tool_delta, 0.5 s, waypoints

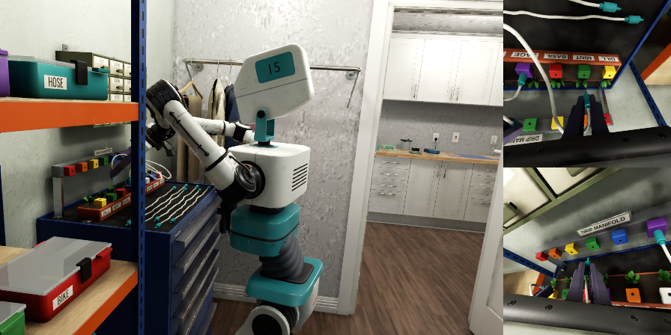R -494 242 1371, -75 58 -31, 11 57 81, 11. L -477 274 1222, -70 71 -9, 13 0 -99, 12. Base. Camera 427, 1 18 98, 100 -6 0

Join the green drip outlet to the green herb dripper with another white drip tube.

R512510531500500500489 L523499529500500499488 B500500500
